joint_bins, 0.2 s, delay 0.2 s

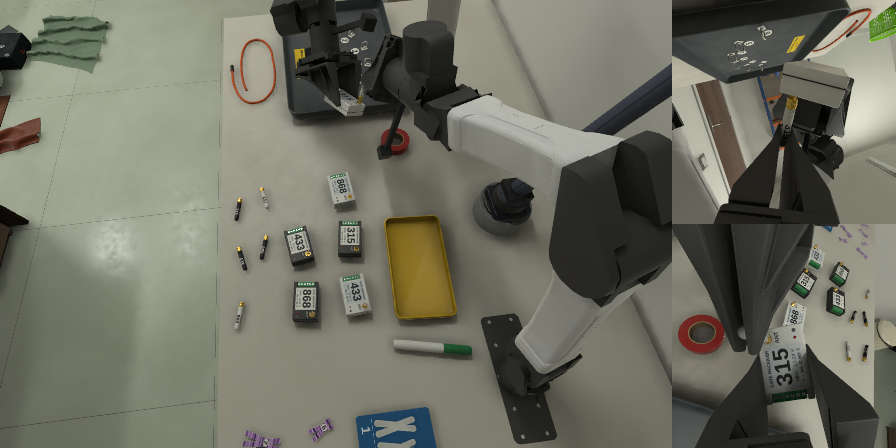R joints -17 7 117 76 42 24, 282 -222 930, -1 78 -63, 76 41 50, 44. L joints 72 17 102 -10 88 -28, 244 -228 968, 26 -91 -34, 90 9 43, 7. Camera 355 299 1477, -3 -42 -90, -99 12 -2

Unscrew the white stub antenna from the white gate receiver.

128 128 129 126 125 133 116 129 128 129 125 135 129 0
